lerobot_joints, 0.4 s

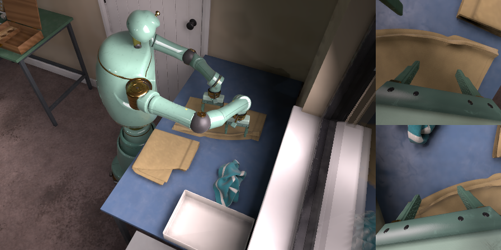R joints 100 41 -107 83 -119 96 -58, 551 -284 91, -3 -10 -99, -95 32 0, 90. L joints 73 -6 -72 74 103 -110 -1, 445 -132 91, -8 -22 -97, -93 36 0, 90. Torso joints 298. Base. Camera 195 -1219 1338, 7 63 -77, 99 -11 0
{"right_j1.pos": 100.1, "right_j2.pos": 40.7, "right_j3.pos": -106.7, "right_j4.pos": 82.8, "right_j5.pos": -119.1, "right_j6.pos": 95.7, "right_j7.pos": -58.2, "right_grip.pos": 82, "left_j1.pos": 73.0, "left_j2.pos": -6.1, "left_j3.pos": -71.9, "left_j4.pos": 74.5, "left_j5.pos": 102.6, "left_j6.pos": -109.6, "left_j7.pos": -1.5, "left_grip.pos": 82, "t1.pos": 298.4, "forward.pos": 0.0, "left.pos": 0.0, "turn_left.pos": 0.0}

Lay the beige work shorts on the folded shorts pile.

{"right_j1.pos": 99.3, "right_j2.pos": 43.7, "right_j3.pos": -104.9, "right_j4.pos": 89.7, "right_j5.pos": -119.4, "right_j6.pos": 95.0, "right_j7.pos": -50.3, "right_grip.pos": 78, "left_j1.pos": 75.2, "left_j2.pos": -2.4, "left_j3.pos": -72.9, "left_j4.pos": 74.5, "left_j5.pos": 105.6, "left_j6.pos": -114.4, "left_j7.pos": -5.4, "left_grip.pos": 79, "t1.pos": 298.4, "forward.pos": 0.0, "left.pos": 0.0, "turn_left.pos": 0.0}
